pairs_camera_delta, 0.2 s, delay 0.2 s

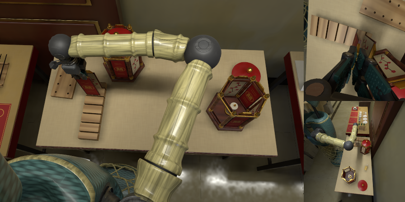R -312 -113 1056, 1 33 94, 8 -94 33, 4. Base. Camera 1252, -1 -34 -94

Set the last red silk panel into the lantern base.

position x=+12 y=-37 z=-106 rotation rx=-0.4 ry=-0.7 rz=-1.4 grip=-4
